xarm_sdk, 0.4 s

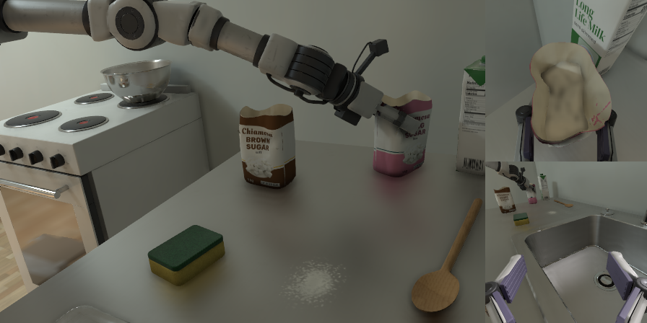R 613 -358 1008, 52 85 -7, 85 -53 -4, 96. L 846 550 1007, 57 60 -56, 72 -69 -1, 47. Camera 1024 -261 1272, -52 77 -37, 85 52 -11
right.set_servo_cartesian([613.2, -358.5, 1007.8, -149.1, -85.3, 27.4])
right.set_gripper_position(850)
left.set_servo_cartesian([846.3, 550.1, 1007.2, -179.5, -55.9, 45.7])
left.set_gripper_position(415)

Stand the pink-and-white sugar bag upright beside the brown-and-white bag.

right.set_servo_cartesian([613.8, -358.1, 1007.6, -150.0, -85.3, 28.3])
left.set_servo_cartesian([846.3, 550.1, 1005.1, -180.1, -56.1, 45.8])
left.set_gripper_position(303)
